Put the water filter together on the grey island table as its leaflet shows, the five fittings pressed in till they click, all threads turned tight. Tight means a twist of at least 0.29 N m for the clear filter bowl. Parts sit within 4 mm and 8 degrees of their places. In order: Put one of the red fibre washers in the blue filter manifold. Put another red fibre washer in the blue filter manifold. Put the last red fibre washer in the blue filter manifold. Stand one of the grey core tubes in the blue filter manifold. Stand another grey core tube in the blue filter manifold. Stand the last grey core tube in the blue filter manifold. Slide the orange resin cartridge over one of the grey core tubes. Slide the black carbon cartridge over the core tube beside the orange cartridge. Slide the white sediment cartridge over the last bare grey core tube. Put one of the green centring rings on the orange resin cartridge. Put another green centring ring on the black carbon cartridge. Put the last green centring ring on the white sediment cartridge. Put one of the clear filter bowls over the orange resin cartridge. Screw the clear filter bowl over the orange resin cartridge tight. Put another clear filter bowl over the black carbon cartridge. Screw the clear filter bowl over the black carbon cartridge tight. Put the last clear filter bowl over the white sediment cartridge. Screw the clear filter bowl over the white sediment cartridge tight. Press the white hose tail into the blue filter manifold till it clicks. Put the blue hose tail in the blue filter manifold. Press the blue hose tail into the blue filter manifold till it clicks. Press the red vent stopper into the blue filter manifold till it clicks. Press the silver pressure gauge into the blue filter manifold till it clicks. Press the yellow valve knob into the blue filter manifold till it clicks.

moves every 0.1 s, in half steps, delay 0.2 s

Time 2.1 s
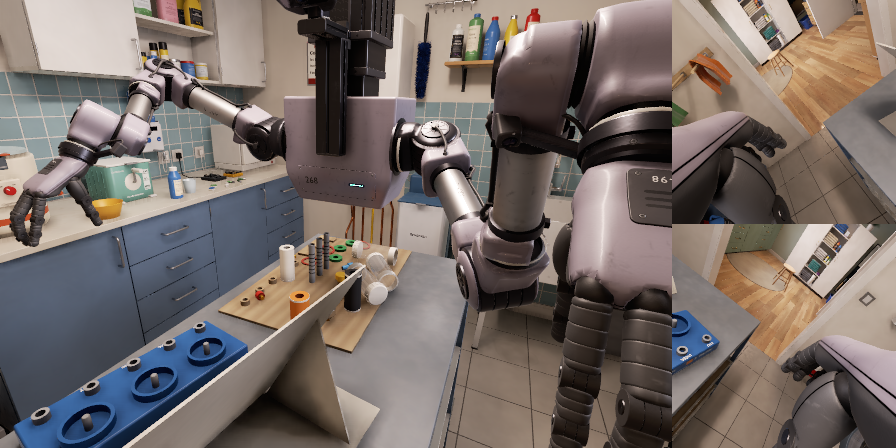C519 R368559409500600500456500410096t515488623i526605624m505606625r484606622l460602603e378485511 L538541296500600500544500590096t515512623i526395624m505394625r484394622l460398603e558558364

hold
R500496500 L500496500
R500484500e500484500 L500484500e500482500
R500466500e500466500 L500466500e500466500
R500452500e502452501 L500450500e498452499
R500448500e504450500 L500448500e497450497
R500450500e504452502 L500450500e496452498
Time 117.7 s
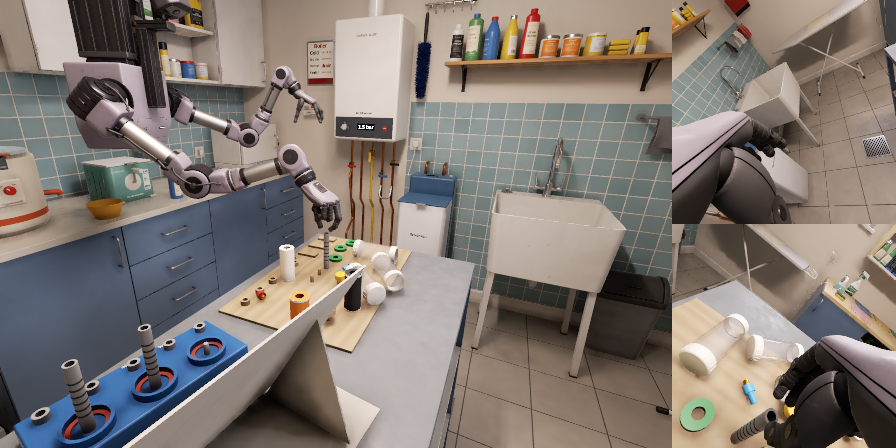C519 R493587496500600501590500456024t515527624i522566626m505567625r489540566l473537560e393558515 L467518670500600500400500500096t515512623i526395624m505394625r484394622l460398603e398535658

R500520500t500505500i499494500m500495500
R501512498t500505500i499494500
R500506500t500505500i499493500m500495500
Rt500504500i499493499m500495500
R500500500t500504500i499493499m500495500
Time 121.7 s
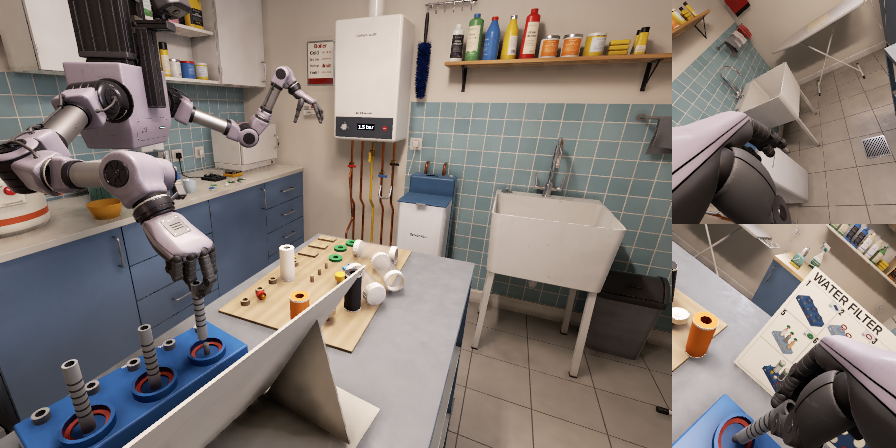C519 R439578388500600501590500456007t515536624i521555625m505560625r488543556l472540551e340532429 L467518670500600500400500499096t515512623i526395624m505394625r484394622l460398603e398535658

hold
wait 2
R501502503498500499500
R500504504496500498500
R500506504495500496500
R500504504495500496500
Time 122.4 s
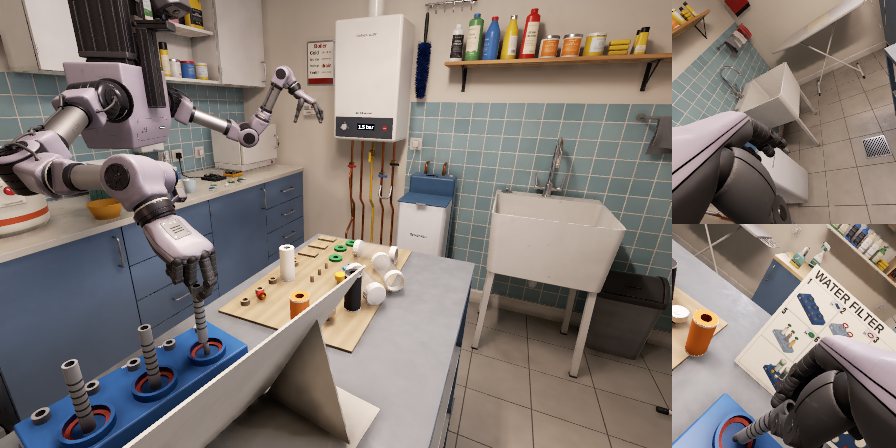C519 R439579388500600500590500456007t515536624i521555625m505560625r488543556l472540551e340533429 L467518670500600500400500500096t515512623i526395624m505394625r484394622l460398603e398535658

R500504504497500497500
R501504503
R500506500
R500508500
R500510500
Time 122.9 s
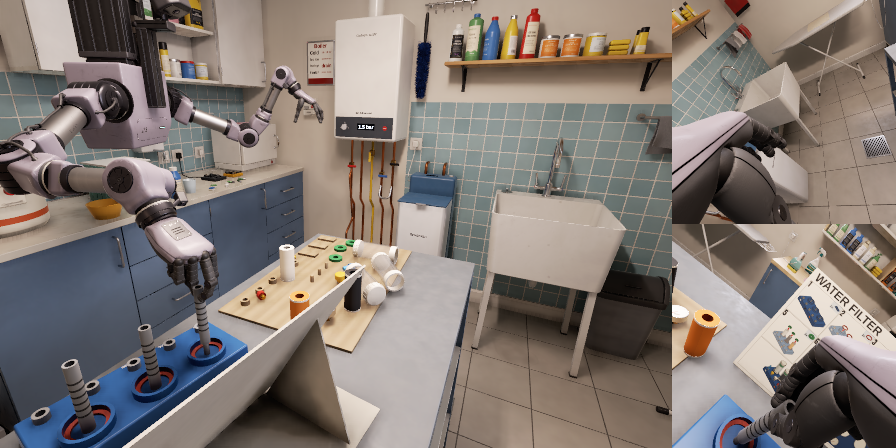C519 R439580389503600497590496456007t515536624i521555625m505560625r488543556l472540551e338533429 L467518670500600500400500500096t515512623i526395624m505394625r484394622l460398603e398535658

R500512500
R500512500
R500510500
R500510500
R500510500
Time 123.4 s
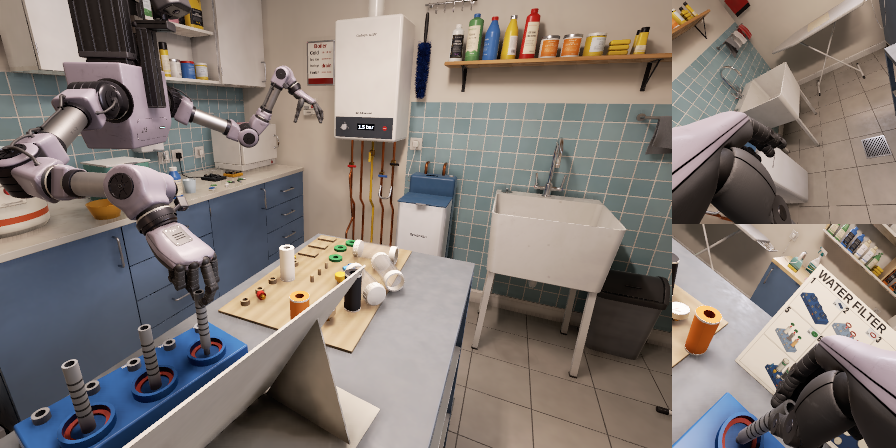C519 R439583389503600497590496456007t515536624i521555625m505560625r488543556l472540551e338535430 L467518670500600500400500499096t515512623i526395624m505394625r484394622l460398603e398535658

R500510500
R500510500
R500510500
R500508500
R500506500
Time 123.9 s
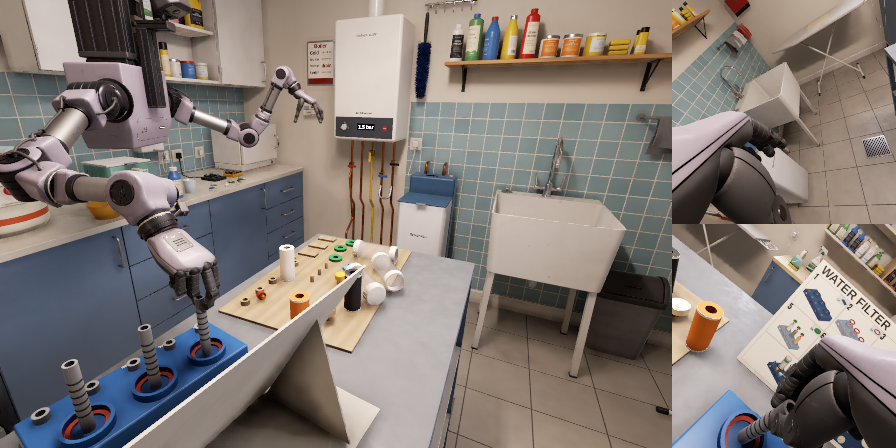C519 R439585389503600497590496456007t515536624i521555625m505560625r488543556l472540551e339537431 L467518670500600500400500500096t515512623i526395624m505394625r484394622l460398603e398535658

Rm500488494
hold
hold
Rt501509497i500495498m500494497
Rt500501500i500500501m500500501
Rt500499500i500501500m500501500
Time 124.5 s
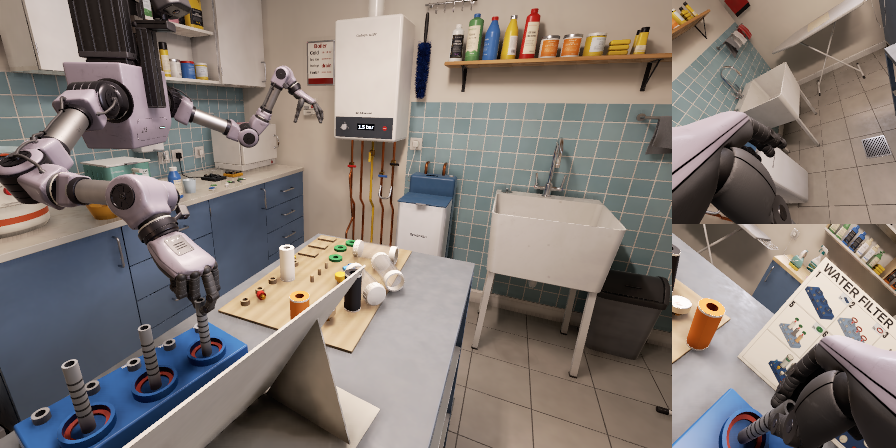C519 R439587389503600497590496456007t515535624i521555625m505560625r488543556l472540551e339538431 L467518670500600500400500500096t515512623i526395624m505394625r484394622l460398603e398535658

Rm500501500
Ri500501499m500501499
Rt500500499
Rt500496500i501506500m500505500
Rt500494500i501509500m500506500r500498504l500499504
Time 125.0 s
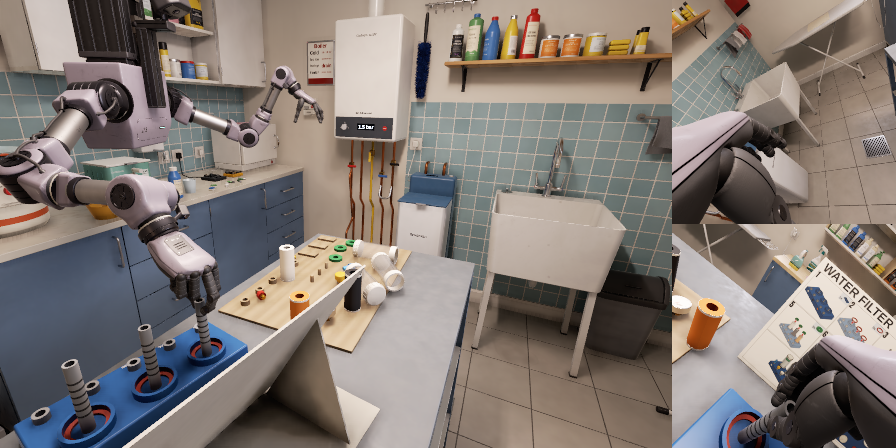C519 R439587389503600497590496456011t515533624i521557625m505562625r488543556l472540551e339538431 L467518670500600500400500500096t515512623i526395624m505394625r484394622l460398603e398535658

Rm500504500r500497506
Rt500498500i500504500m500501500r500497507l500499504
Rm500498500r500499506l500499505
hold
R500494500l500499504
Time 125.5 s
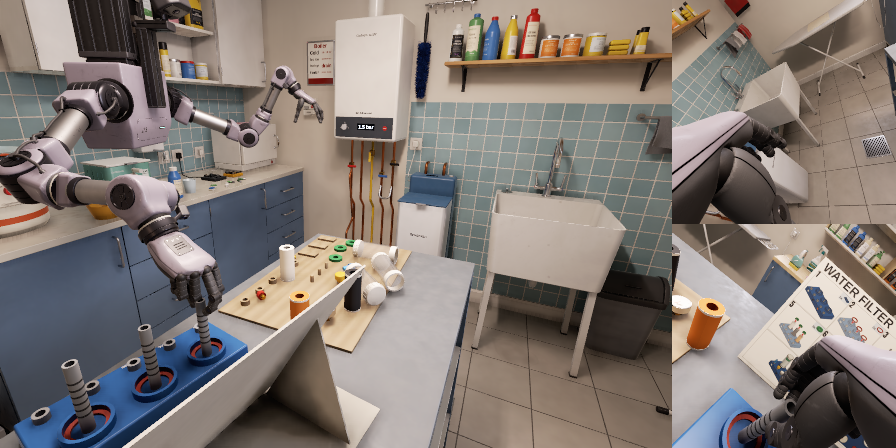C519 R439587389503600497590496456024t515528624i522566625m505567625r489540563l473539555e339538431 L467518670500600500400500500096t515512623i526395624m505394625r484394622l460398603e398535658

R500486500r500500501
R502472501
R504456502
R513454506t500495500i500505500m500505500
R530464516t500491500i501508500m500509500
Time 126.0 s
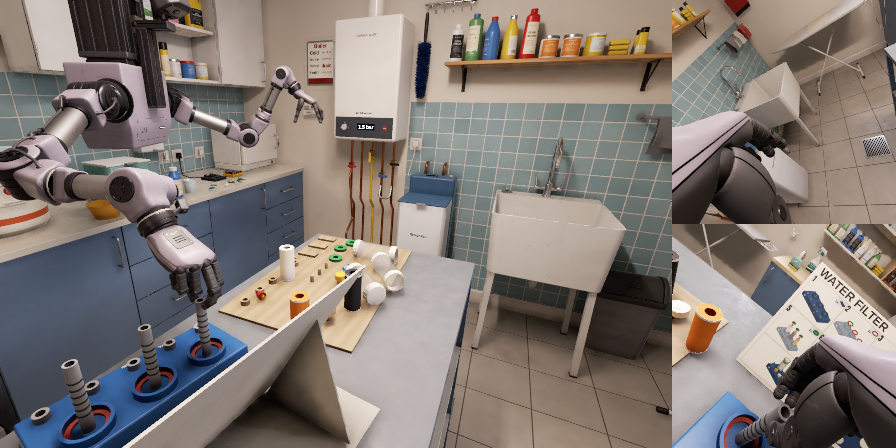C519 R439583389503600497590496456023t515528624i522566625m505565625r489540566l473538560e339536430 L467518670500600500400500500096t515512623i526395624m505394625r484394622l460398603e398535658

R554480532502500501500t500489500i501511500m500512500
R576492544
R590498553501500503500
R601502558501500503500
R601508558501500503500
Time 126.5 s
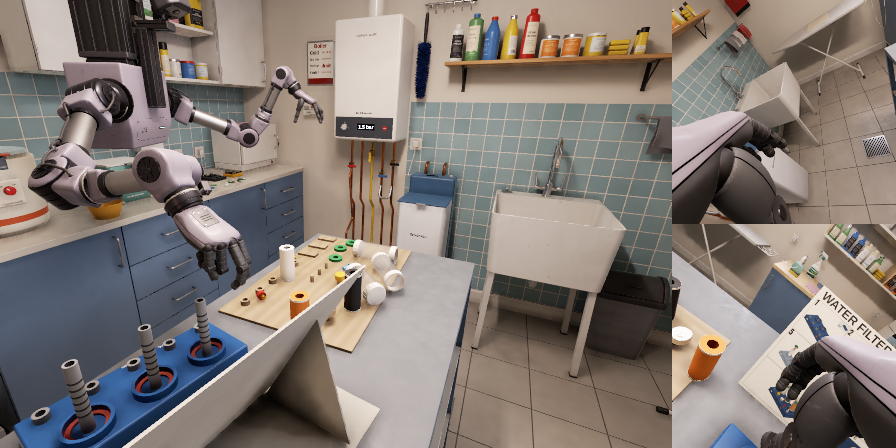C519 R452576396503600498590497456045t515517624i523577625m505577625r489540566l473538560e351543436 L467518670500600500400500499096t515512623i526395624m505394625r484394622l460398603e398535658

R599522557
R586538551499500502500
R574554545499500502500
R549554532499500502500
R526540516
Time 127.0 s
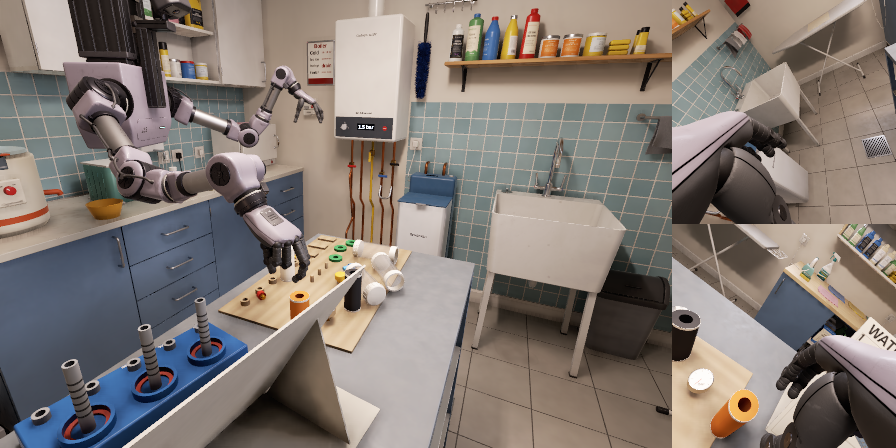C519 R476582410501600500590500456047t515516624i523578625m505578625r489540566l473538560e382546458 L467518670500600500400500499096t515512623i526395624m505394625r484394622l460398603e398535658

R509524504
hold
hold
hold
hold
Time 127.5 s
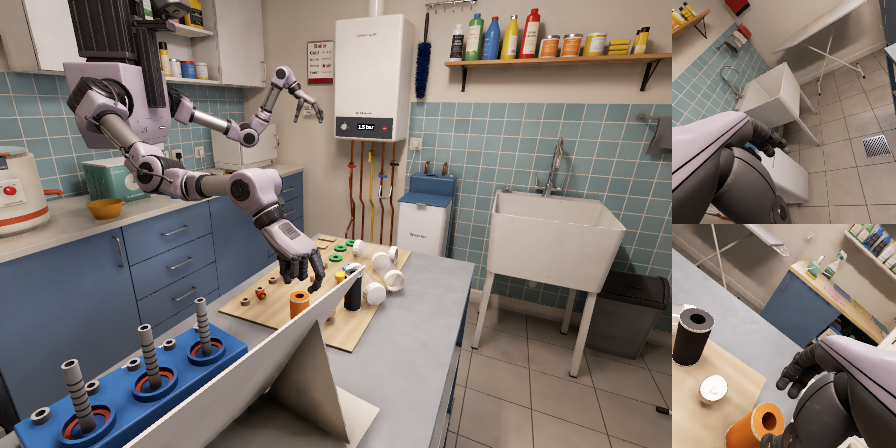C519 R481589413500600500590500456047t515516624i523578625m505578625r489540566l473538560e390544466 L467518670500600500400500500096t515512623i526395624m505394625r484394622l460398603e398535658

hold
R499508497
R499520497
R499532497
R501540498
R501538498
R500532500t500501500i500499500m500499500
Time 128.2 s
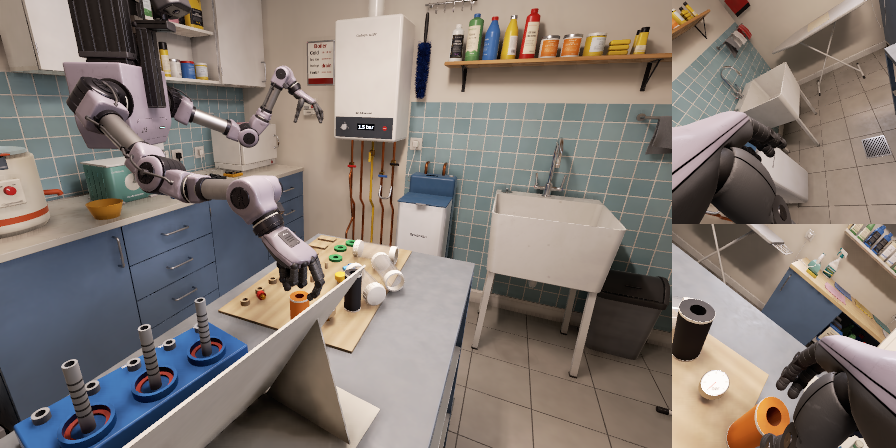C519 R481594413500600500590500456047t515516624i523578625m505578625r489540566l473538560e390544466 L467518670500600500400500499096t515512623i526395624m505394625r484394622l460398603e398535658

R500524500t500505500i500496500m500495500
R500514500
R500506500i500496500m500496500
Rt500498500i500496500m500496500
Ri500496500m500496500
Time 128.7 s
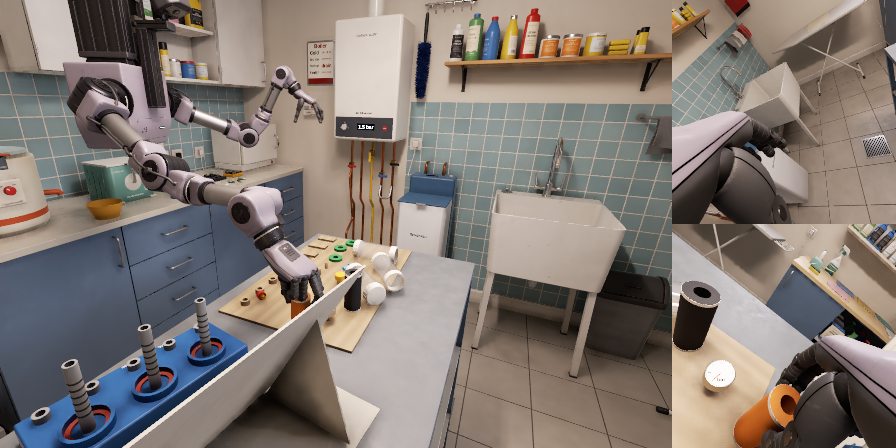C519 R481600413500600500590500456039t515520624i523574625m505574625r489540566l473538560e392543467 L467518670500600500400500499096t515512623i526395624m505394625r484394622l460398603e398535658

Ri500501500m500496500
Rm500496500
Rt500501500i500501500m500501500
Rt501507500i500496500m500498499r500500499l500500499
Rt501511499i499493499m500497498r500500497l500500497
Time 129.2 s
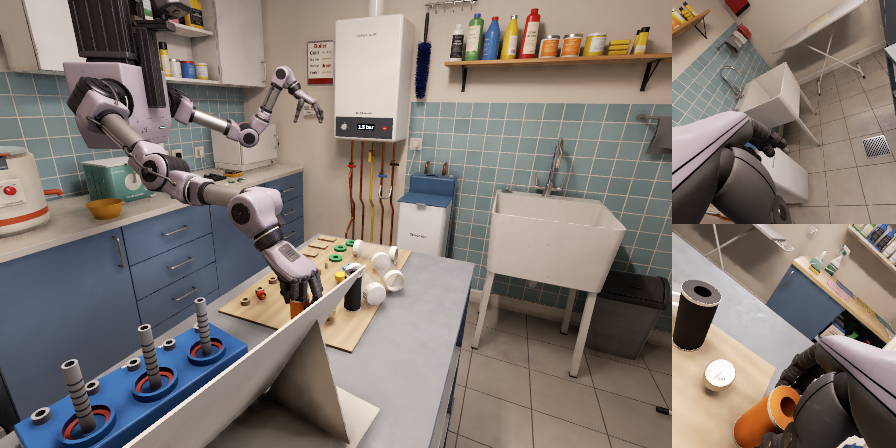C519 R481600413500600500590500456039t515517624i523574625m505569625r489540566l473538560e392543467 L467518670500600500400500500096t515512623i526395624m505394625r484394622l460398603e398535658

Rm500496499
Rt500510499i500495499m500494499r500500497
Rt501512498i500494499m500493498r500500497l500500498
Rt501514498i499493499m500492498l500500498
Rt501514497m500493498r500500497l500500498
